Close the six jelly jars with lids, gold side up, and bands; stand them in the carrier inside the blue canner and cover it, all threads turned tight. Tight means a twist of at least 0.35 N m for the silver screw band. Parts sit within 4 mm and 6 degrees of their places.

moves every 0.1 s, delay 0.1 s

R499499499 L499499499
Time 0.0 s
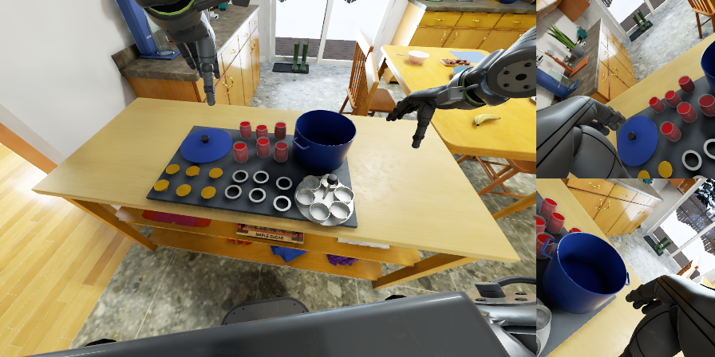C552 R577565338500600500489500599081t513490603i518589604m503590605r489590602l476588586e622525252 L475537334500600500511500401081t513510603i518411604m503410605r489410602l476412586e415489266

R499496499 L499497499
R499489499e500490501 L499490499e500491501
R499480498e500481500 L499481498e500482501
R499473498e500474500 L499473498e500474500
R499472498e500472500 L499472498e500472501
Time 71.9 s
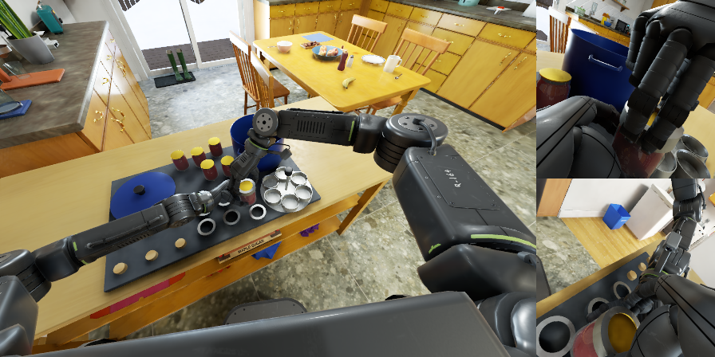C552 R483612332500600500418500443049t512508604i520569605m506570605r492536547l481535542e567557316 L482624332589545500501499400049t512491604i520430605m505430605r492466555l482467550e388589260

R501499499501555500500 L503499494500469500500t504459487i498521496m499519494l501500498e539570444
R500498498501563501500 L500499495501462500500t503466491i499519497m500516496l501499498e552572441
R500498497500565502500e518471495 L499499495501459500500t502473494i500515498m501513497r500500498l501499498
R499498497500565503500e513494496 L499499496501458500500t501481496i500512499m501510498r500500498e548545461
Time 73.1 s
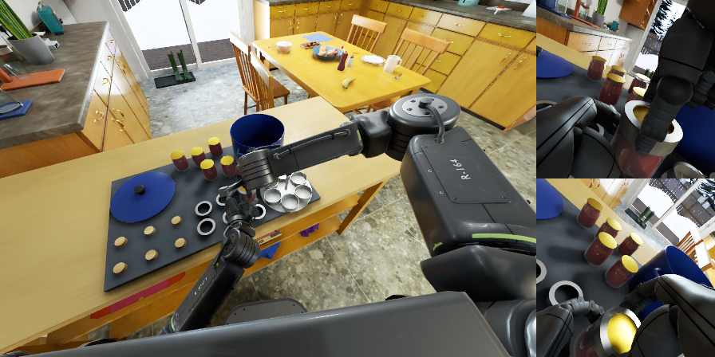C552 R482612332499600500467500594049t512508604i520569606m506570605r492536547l481535542e564547318 L482623331542546578588500453051t511493605i520430605m505429605r492466550l482466545e440627229

R501497499500462499500e522485495 L498498501500522500500t500502500i500498500m500498500
R501499498500442499500 L497499502500534500500t500503500i500497500m500497500e430484515
R501498498499432500500 L496499502500539500500t500506500i500494500m500494500r500500502l500500501
R501499499500433501500e515475493 L495499502500539500500t501504500m500496500r500500503l501501502
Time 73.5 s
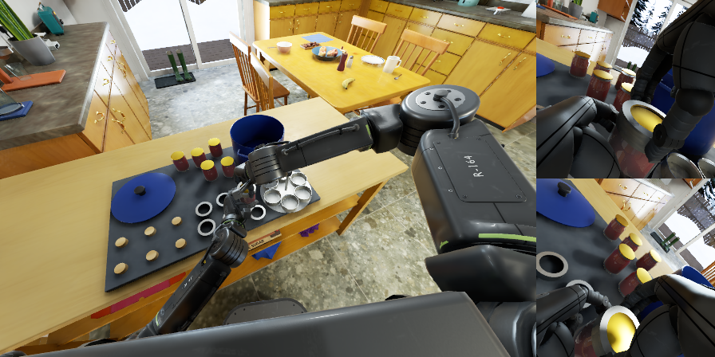C552 R483614331502600499427502568049t515508605i520569606m506570605r492536547l481535542e570544316 L482625332562546564572500430057t511496605i520427606m506426605r492466551l482466545e424624233

R501496502500438502500t502538489 L495498502500536499500l501502503
R500495503501443503500e506507499 L496498502500534499500t502500500r500500503
R499495503501441503500e507542501 L497499502500535500500l500500501
R499496502500438503500t502539488i497480496 L498499503500537500500t501499500l500500501
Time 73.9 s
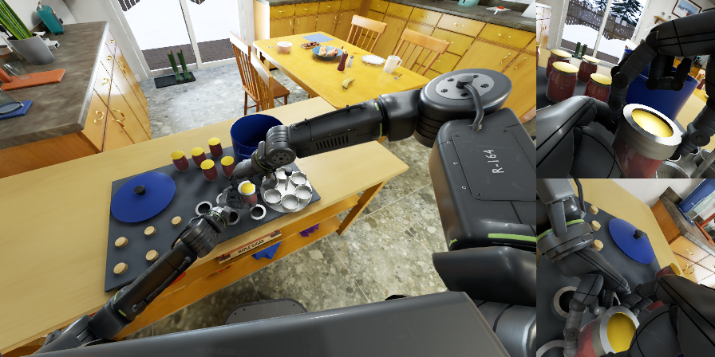C552 R483613332502600500401502510049t515508604i520569606m506570605r492536547l481535542e573543315 L483624332581546536541500409063t512499605i520423605m506424605r492466554l483468548e403613242

R501497500499436502500 L497499504500538500500r500500501
R501497498499437503500 L496498504499536500500t500499500i500501500m500502500l500500502
R500497497499451503500 L492498504499526500500t500495500i500504500m500505500
R499497497499469502500t501539488m499480494 L491498503500515500500
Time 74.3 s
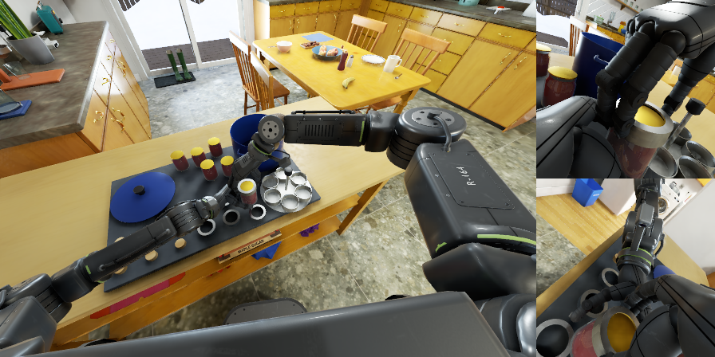C552 R483613332501600500414501449049t515508604i519569605m506570605r492536547l481535542e568556316 L483624331589546503503500400060t513498605i520424605m506425605r492466555l482468550e389593258

R500498497500485501500 L493498502500507500500t500495500i500504500m500505500
R501498498500495500500 L498498500t500496500i500504500m500504500
R501499498500512500500e507495499 L503499497500494500500t500496500i500505500
R501499499500530500500 L504499496500483500500t500487499i499506500m500506499l500499499
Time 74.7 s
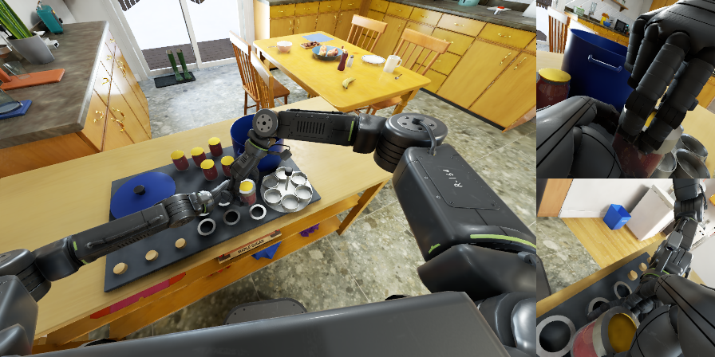C552 R483612332500600500420500440049t514508604i519569605m505570605r492536547l481535542e566557317 L482624332589546499498500400051t513493605i520430605m505430605r492466555l482468550e387588262

R501499499501548500500 L503500494500473500500t502470494i499513498m499514496r500500498l500500498e531566448
R501498499501559500500 L500499494500465500500t504457486i498521496m499522493e544571442
R501498499501563501500 L499499495501461500500t504463489i499519497m500520494r500500497l501500498
R500498498500563502500e510464496 L498499496501460500500t503470493i499516498m500516496l501499498
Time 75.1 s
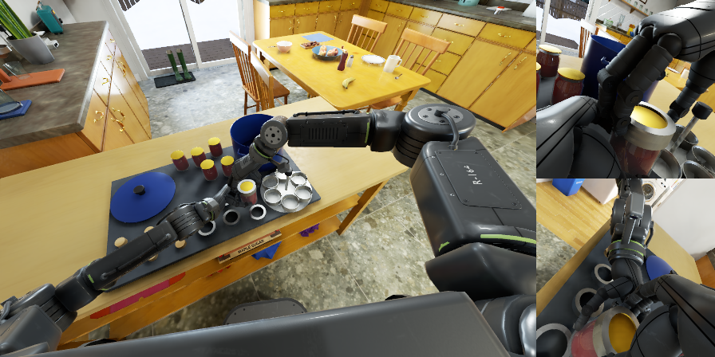C552 R483613332502600501401502490049t514508604i519569605m505570605r492536547l481535542e574549315 L483624331586546524527499404046t513489604i519430605m505430605r492466553l482468548e397607247

R500498497499561502500t501539488i499480496 L498499496501461500500t502479496i500512499m500513497r500500498
R499498497499564502500 L499499496500460500500t501487499i500507500m500508499r500500498l500500498
R499498498500571502500 L501499495500457500500t501491499i500504500m500506499r500500498l500500498e591537462
R498498500502574502500 L501499495500455500500t501493500i500502500m500503500r500500498e590528472
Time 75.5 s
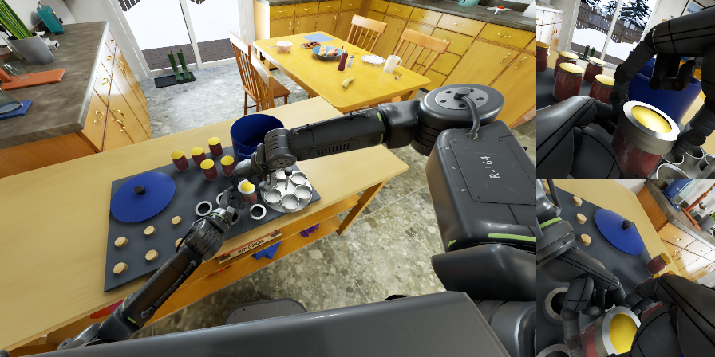C552 R483613331502600498416503553048t510509604i520569605m505571605r492536547l481535542e574545315 L483624332569546556563500422048t512493605i520432606m505432605r492466551l483467546e420622233

R498497501502572502500e462507510 L502498495500457500500t502493500i500499500m500501500r499500498l500500498e578517486
R498497501503558502500e460494508 L502498496501466500500t502493500r499499498l500499499e558509496
R499497501502537501500 L501498497501478499500t503486499i499502500m500504499r499499499
Rt506538489 Lt503477497i499508499m499510498
